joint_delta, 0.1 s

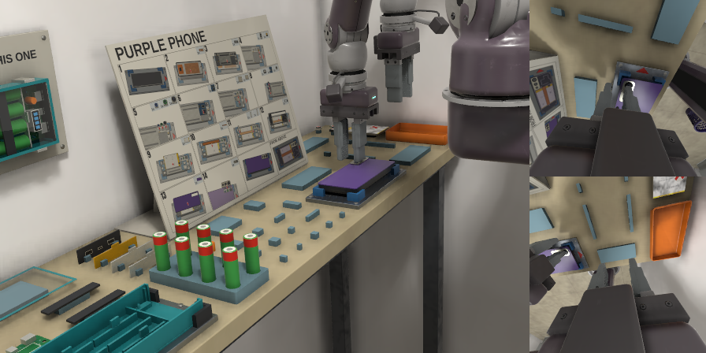R joints 12 11 34 109 -1 26 -12, 370 -256 127, -1 0 -100, 0 -100 0, 40. L joints -40 57 0 93 1 30 -50, 405 -106 43, 0 -1 -100, -100 -1 0, 23. Torso joints 776. Base. Camera -137 954 394, 54 -78 -31, -83 -55 -7

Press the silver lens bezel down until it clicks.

R500502499498500501500500 L500507503497500493500499 B500500500
